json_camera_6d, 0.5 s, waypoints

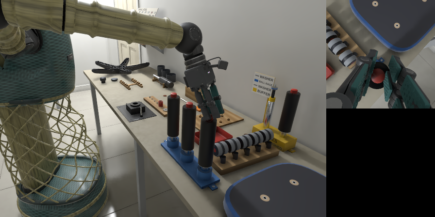R 152 8 686, 36 92 17, -54 36 -76, 23. Base. Camera 561, 0 -91 -42
{"arm": {"position": [0.152, 0.008, 0.686], "rotation": [0.760, -0.181, -0.624, -0.540, 0.356, -0.762], "gripper": 0.023}, "base": [0.000, 0.000, 0.000]}

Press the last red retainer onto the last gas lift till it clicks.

{"arm": {"position": [0.153, 0.007, 0.684], "rotation": [0.762, -0.179, -0.622, -0.540, 0.354, -0.764], "gripper": 0.000}, "base": [0.000, 0.000, 0.000]}
